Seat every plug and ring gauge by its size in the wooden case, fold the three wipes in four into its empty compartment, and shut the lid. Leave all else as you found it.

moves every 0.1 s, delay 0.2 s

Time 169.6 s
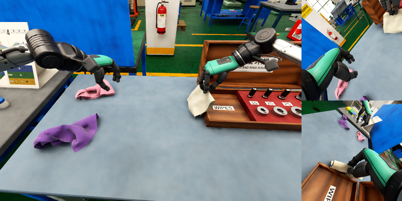C544 R557583348488599501401488510000t515535625i523549625m507550626r490543556l478542551e609540268 L466571343509598515452518414034t515478624i524429625m506428625r490460566l479461559e383532262 E504536

R514506499
R513506499500500501500
R513506499500500501500
R514505499500500502500e502499498
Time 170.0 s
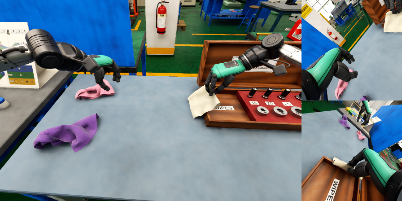C544 R563586347486599501402485510000t515535625i523549625m507550626r490543556l478542551e610542267 L466571343509598515452518414034t515478624i524429625m506428625r490460566l479461559e383532262 E504536

R514505499
R513505499500500501500
R513506499500500501500
R513505499500500502500
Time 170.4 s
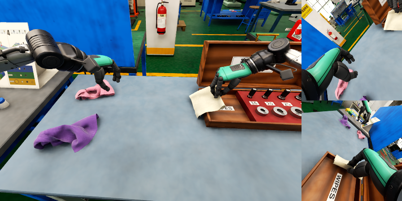C544 R569589347483599501402483510000t515535625i523549625m507550626r490543556l478542551e611543266 L466571343509598515452518414034t515478624i524429625m506428625r490460566l479461559e383532262 E504536

R513505499
R513505499501500501500
R513505499501500501500
R513506499500500501500
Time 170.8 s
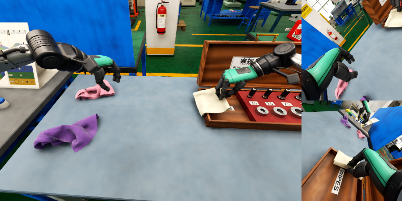C544 R575592347481598501402481510000t515535625i523549625m507550626r490543556l478542551e611544265 L466571343509598515452518414034t515478624i524429625m506428625r490460566l479461559e383532262 E504536

R513506499500500501500
R511505499500500501500
R510505499
R509506500
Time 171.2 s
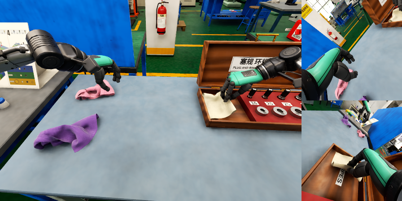C544 R580594346480598502403480510000t515535625i523549625m507550626r490543556l478542551e611545265 L466571343509598515452518414034t515478624i524429625m506428625r490460566l479461559e383532262 E504536

R509506500
R509506499
R509506499
R509505499
